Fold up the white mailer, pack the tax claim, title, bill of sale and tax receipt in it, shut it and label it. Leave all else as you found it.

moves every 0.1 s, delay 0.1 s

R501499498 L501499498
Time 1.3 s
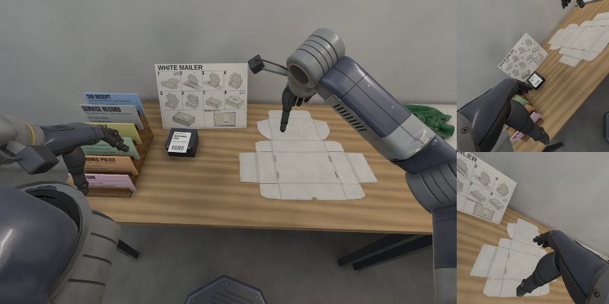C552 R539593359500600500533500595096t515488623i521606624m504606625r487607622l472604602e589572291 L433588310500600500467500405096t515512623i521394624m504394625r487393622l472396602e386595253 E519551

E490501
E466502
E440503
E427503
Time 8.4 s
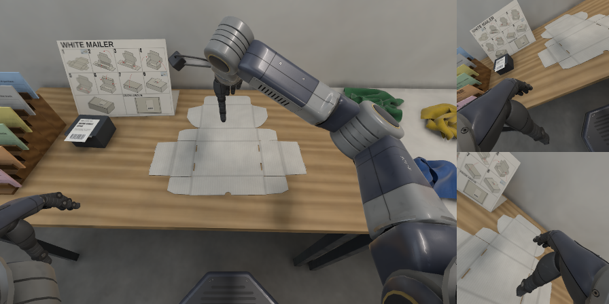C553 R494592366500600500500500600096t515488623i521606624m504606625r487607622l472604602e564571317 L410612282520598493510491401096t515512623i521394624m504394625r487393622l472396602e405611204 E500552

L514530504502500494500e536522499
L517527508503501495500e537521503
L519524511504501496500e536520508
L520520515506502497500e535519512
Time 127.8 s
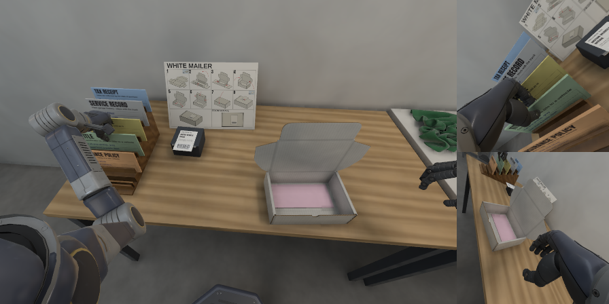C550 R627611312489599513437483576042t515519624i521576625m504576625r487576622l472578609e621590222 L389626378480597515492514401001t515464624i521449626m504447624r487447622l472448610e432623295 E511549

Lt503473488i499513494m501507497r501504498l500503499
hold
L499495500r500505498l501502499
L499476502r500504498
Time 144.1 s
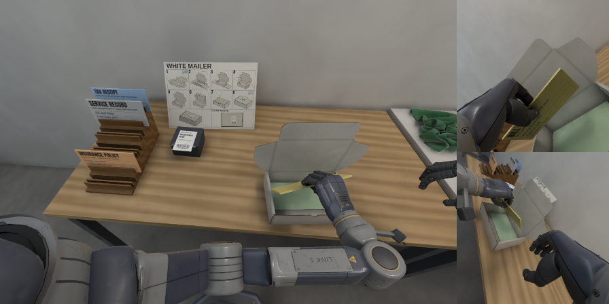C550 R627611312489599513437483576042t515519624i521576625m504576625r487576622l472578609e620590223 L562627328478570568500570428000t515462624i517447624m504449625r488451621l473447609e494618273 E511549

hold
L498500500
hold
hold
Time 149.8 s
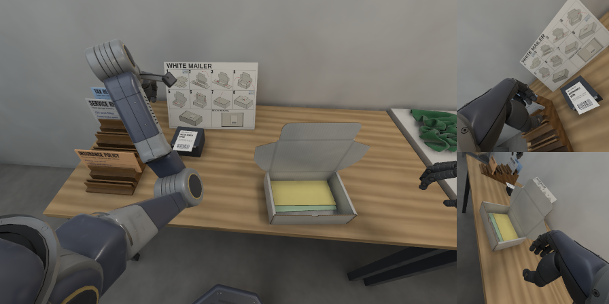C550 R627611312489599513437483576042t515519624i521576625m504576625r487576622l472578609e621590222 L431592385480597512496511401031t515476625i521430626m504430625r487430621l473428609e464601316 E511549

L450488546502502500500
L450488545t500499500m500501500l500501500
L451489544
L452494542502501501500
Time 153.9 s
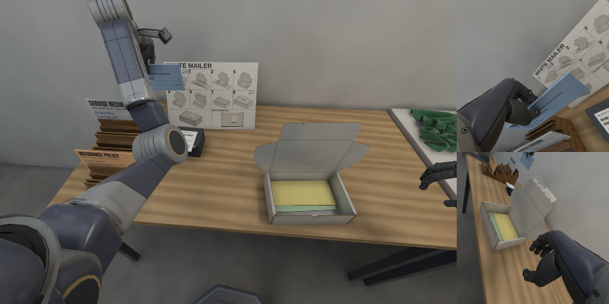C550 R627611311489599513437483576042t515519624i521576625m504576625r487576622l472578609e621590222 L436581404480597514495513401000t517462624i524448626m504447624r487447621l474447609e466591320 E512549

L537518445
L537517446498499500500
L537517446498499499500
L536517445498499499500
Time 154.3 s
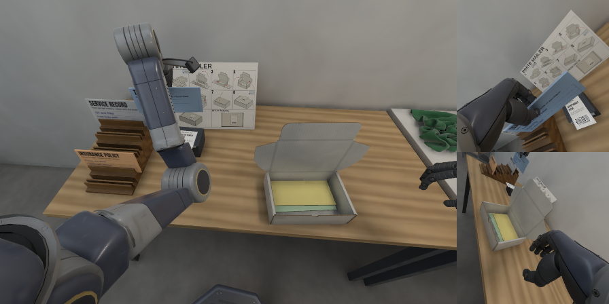C550 R627611311489599513437483576042t515519624i521576625m504576625r487576622l472578609e621590222 L451587383479597514497513401000t516462624i523448626m504447624r487447621l474447609e474603311 E511549

L536517445498499500500
L537517445t501472487m501504499r501502499l499499500
L538518446499499500500e517522457
L539518448499498500500e525517449
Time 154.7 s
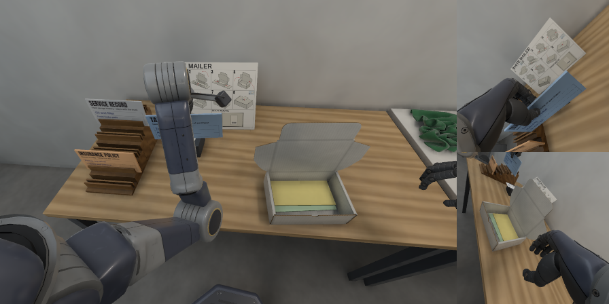C550 R627611312489599513437483576042t515519624i521576625m504576625r487576622l472578609e621590222 L468595360479597512498512401000t516462624i523448626m504447624r488447621l473447609e481616295 E511549

L543520452498498500500e526512442
L548522458501499500500e515513439
L552525467508499501500e491521445
L555527475514499501500e473524458
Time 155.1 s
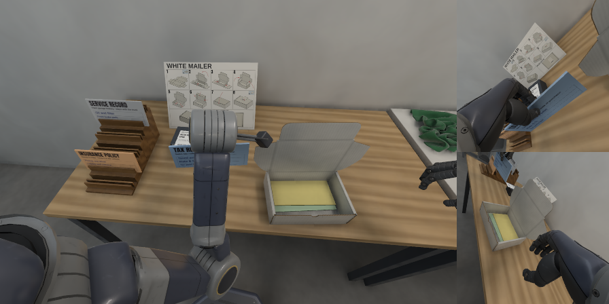C550 R627611312489599513437483576042t515519624i521576625m504576625r487576622l472578609e620590223 L488604339480597513501513401000t516462624i523448626m505447625r488447621l473446609e489623270 E511549

L558527483516500500500e472518472
L560527489515501499500
L563524491515500499500
L564519490516500499500
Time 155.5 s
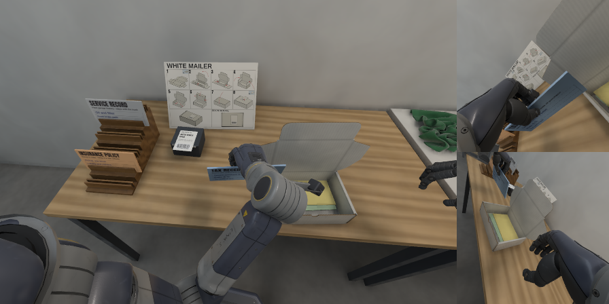C550 R627611312489599513437483576042t515519624i521576625m504576625r487576622l472578609e621590223 L514615332478592534501535406000t516462624i523448626m505447625r488447621l473446609e479631257 E512549

L565513489516500499500
L565509488516500499500
L564507489516501500500
L559510493514501500500
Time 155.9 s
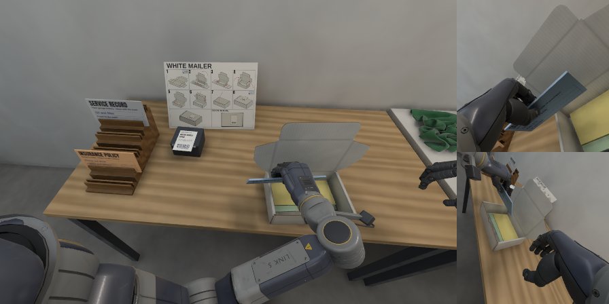C550 R627611312489599513437483576042t515519624i521576625m504576625r487576622l472578609e620590223 L546622328478579557501559419000t516462624i523448626m505447625r488447621l473446609e489625256 E511549

L544520501511500499500
L528526508507500499500
L512519507503500499500
L502508503
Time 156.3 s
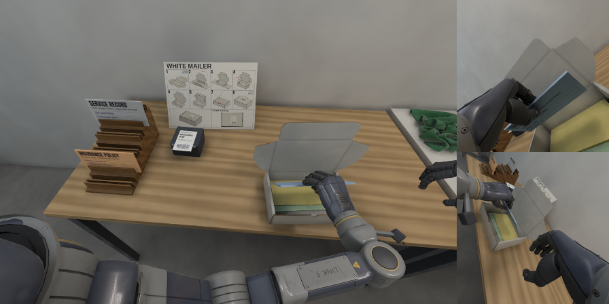C550 R626611312489599513437483576042t515519624i521576625m504576625r487576622l472578609e620590223 L563629329478570568500570429000t516462624i523448626m505447625r488447621l473446609e497619259 E511549

L499501500
L499499499500501500500
Li497518491m500504498
hold
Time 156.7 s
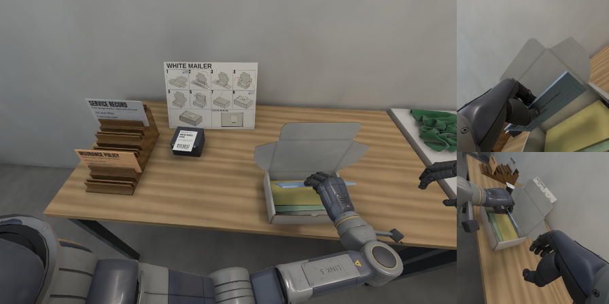C550 R627611312489599513437483576042t515519624i521576625m504576625r487576622l472578609e620590223 L564631330479569569500571429000t516462624i523448626m505447625r488447621l473446609e498619259 E511549

L498500500
Li501516493
hold
L497499500
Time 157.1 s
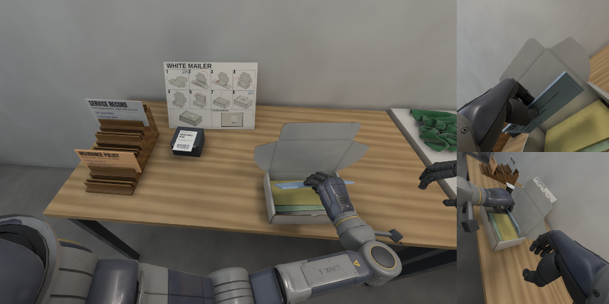C550 R627611312489599513437483576042t515519624i521576625m504576625r487576622l472578609e620590223 L564631330479569569500571429000t515462624i523448626m505447625r488447621l473446609e497619259 E511549

Lt502472487i494519491
Li493519490
L499499499
Li497518491l501501500
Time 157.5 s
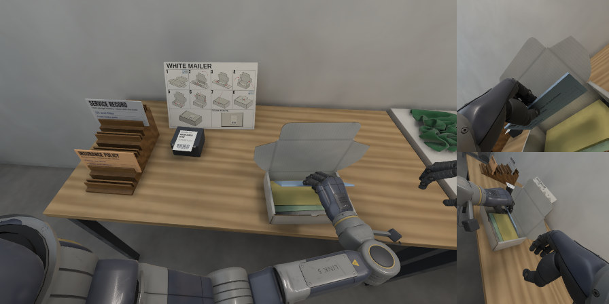C550 R627611312489599513437483576042t515519624i521576625m504576625r487576622l472578609e620590223 L564631331479569569500571429000t515462624i522448626m505447625r488446621l472446609e497619259 E511549

L498508505501499499500t504472487i499516492
L497523516e505496505
L497531520500499499500
L497531516500499499500t506475489i503515494r500501499
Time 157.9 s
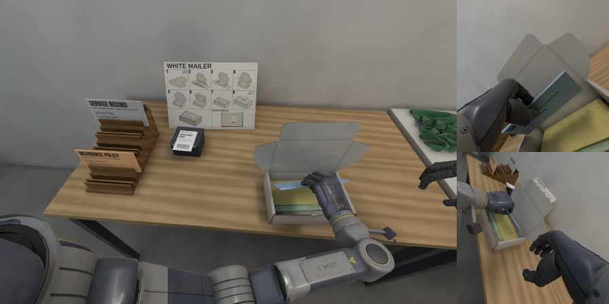C550 R627611312489599513437483576042t515519624i521576625m504576625r487576622l472578609e620590223 L563638335478569569502571430000t513461624i516447625m505447625r488448621l473447609e498618261 E511549

L498522510t503487496i502508498m500502499r500501500
L498513504500500499500t500501500i499500500m500499500r500499500
L499506501t500502500i498499500m500499500r500499500l500498500
Lt500502500i499497500m500497500r500497500l500497500
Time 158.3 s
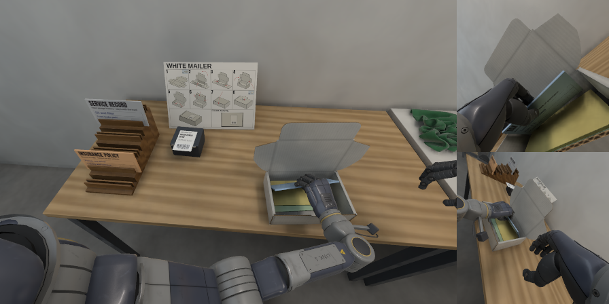C550 R627611312489599513437483576042t515519624i521576625m504576625r487576622l472578609e620590222 L563647339478569569503571430001t513462624i517446626m504446625r488447621l473446609e499616263 E511549

L499500499498500500500t500502500i499496500m500496500r500496500l500495500
L498501497495500500500t501508500i500494499m500493500r500492500l500491500
L498502496493500500500t501514500i501485500m500490500r500490500l500487501
L499503496492500500500t502512500i502488500r500491500
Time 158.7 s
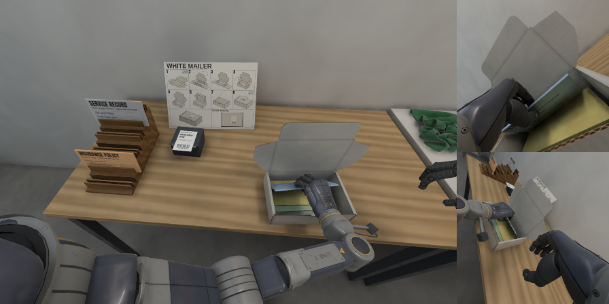C550 R627611312489599513437483576042t515519624i521576625m504576625r487576622l472578609e620590223 L563648339479572567503569427010t513467624i516442625m504442625r488442621l473441609e499617263 E511549

L499504496490500500500i503490500m500492500r500490501l500491500
L499505496487500500500m500494500l499494500
L498507496485500500500i503498500
L499507497485500499500
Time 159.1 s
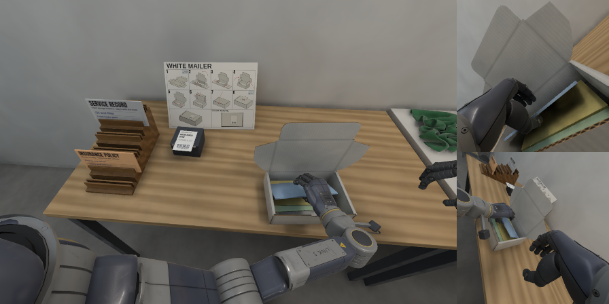C550 R627611312489599513437483576042t515519624i521576625m504576625r487576622l472578609e620590223 L563650337478581554503556417034t515479624i519429625m504430625r488429622l473428609e499617262 E511549

L499506496485500499500
L499506495484500500500
L498506495483500500500r499500500
L498506495483499500500
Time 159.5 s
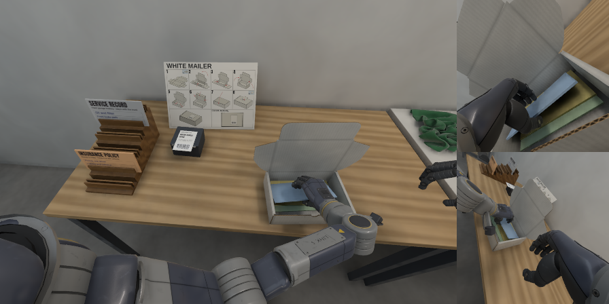C550 R627611312489599513437483576042t515519624i521576625m504576625r487576622l472578609e620590223 L563654335479592534503535406036t515479624i521429625m504428625r488428622l472426610e501615262 E511549

L499504495488500500500
Lt500499500
L498499499499500500500
hold
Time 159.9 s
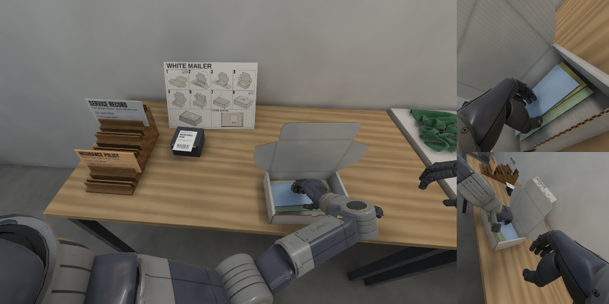C550 R627611312489599513437483576042t515519624i521576625m504576625r487576622l472578609e620590223 L563656332479596517503518402035t515479624i521429625m504428625r487428622l472426610e503613263 E511549

L499499500
hold
L498494499t500498500i500501500
L496474496t500499500i500501500
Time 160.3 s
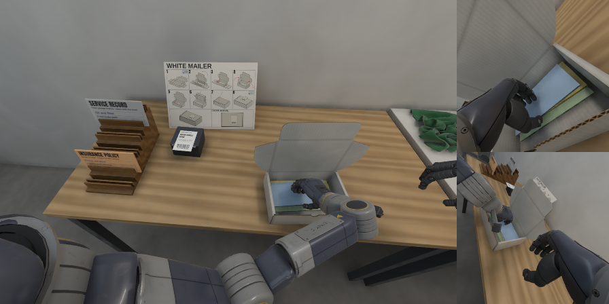C550 R627611312489599513437483576042t515519624i521576625m504576625r487576622l472578609e620590223 L563656333479596517503518402035t515478624i521429625m504428625r487428622l472426610e503613263 E511549

L492454492t500498500m500501500e502499489
L488443486t499500500e503499486
L485444482t500501500e502499488
L485456482t500501500e501499491
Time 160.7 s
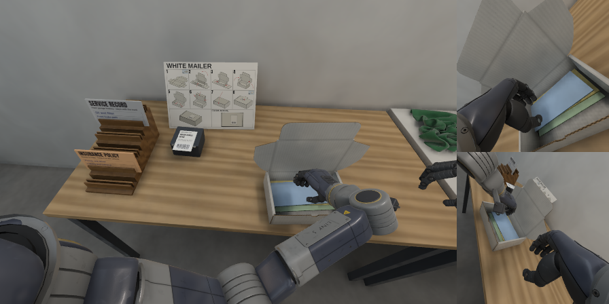C550 R627611312489599513437483576042t515519624i521576625m504576625r487576622l472578609e620590223 L559633327479596517503518402032t515477624i521430625m504429625r487428622l472426610e503613257 E511549

L488471486e501499493
L493487492
L497496498
hold
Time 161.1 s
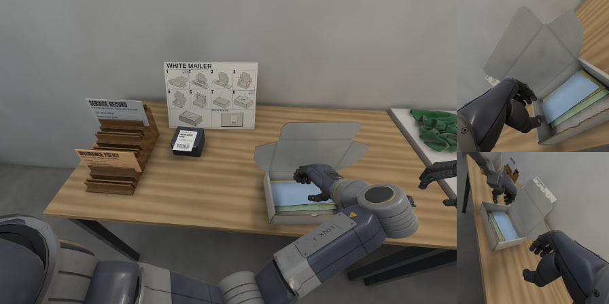C550 R627611312489599513437483576042t515519624i521576625m504576625r487576622l472578609e620590223 L556626324479596517503518402033t515478624i521430625m504429625r487428622l472426610e503613255 E511549

hold
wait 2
L499499498
L500499498
hold
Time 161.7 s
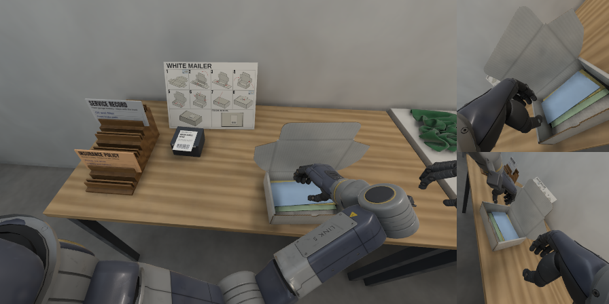C550 R627611312489599513437483576042t515519624i521576625m504576625r487576622l472578609e620590223 L556626324479596517503518402033t515478624i521430625m504429625r487428622l472426610e503613255 E511549

hold
hold
E491500
E472500
E455500
